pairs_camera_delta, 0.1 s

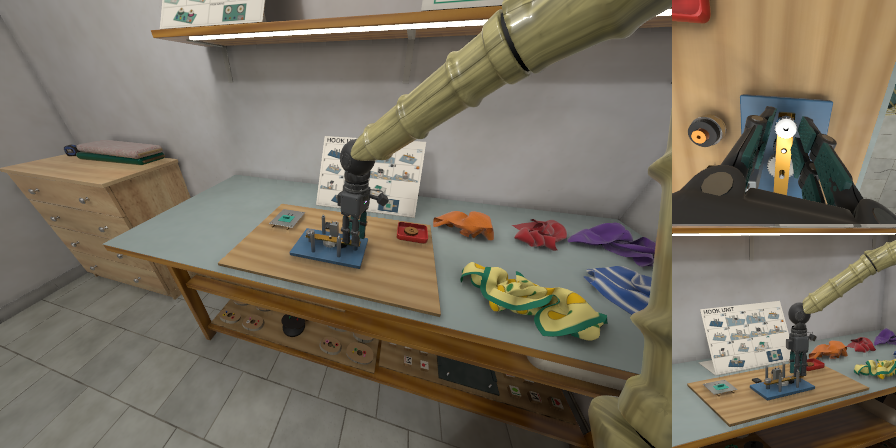R 54 33 668, 1 84 54, -48 47 -74, 32. Base. Head -7 32. Camera 465, 0 -84 -54

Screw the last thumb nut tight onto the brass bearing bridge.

position x=+1 y=+1 z=+0 rotation rx=+0.0 ry=-24.8 rz=-15.1 grip=+6 | base forward=+0 left=+0 turn_left=+0.0
